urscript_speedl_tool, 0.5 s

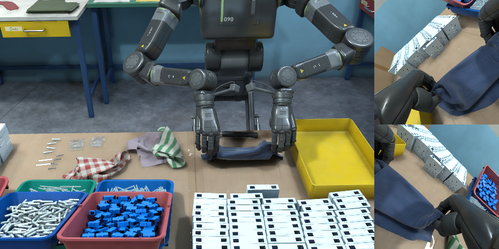R 72 749 1041, 0 100 0, 12 0 -99, 1, tips 16 43 122, 20 59 126, 4 58 125, -12 53 122, -28 54 109. L 276 746 1044, 0 100 0, 9 0 100, 0, tips 16 -44 121, 21 -60 124, 4 -58 124, -13 -55 122, -28 -57 109. Base. Camera 808, -1 53 85, 100 1 0

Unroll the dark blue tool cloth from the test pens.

speedl(in_tool([-0.002, 0.021, 0.045, 0.00, 0.00, 0.00]), a=5) # right
rq_move(255) # right
set_thumb([0.000, 0.000, 0.000]) # right
set_index([0.000, 0.000, 0.000]) # right
set_middle([0.000, 0.000, 0.000]) # right
set_ring([0.000, 0.000, 0.000]) # right
set_little([0.000, 0.000, 0.000]) # right
speedl(in_tool([-0.002, -0.021, 0.046, -0.01, 0.00, 0.00]), a=5) # left
rq_move(255) # left
set_thumb([0.000, 0.000, 0.000]) # left
set_index([0.000, 0.000, 0.000]) # left
set_middle([0.000, 0.000, 0.000]) # left
set_ring([0.000, 0.000, 0.000]) # left
set_little([0.000, 0.000, 0.000]) # left
set_base([0.000, 0.000, 0.000])
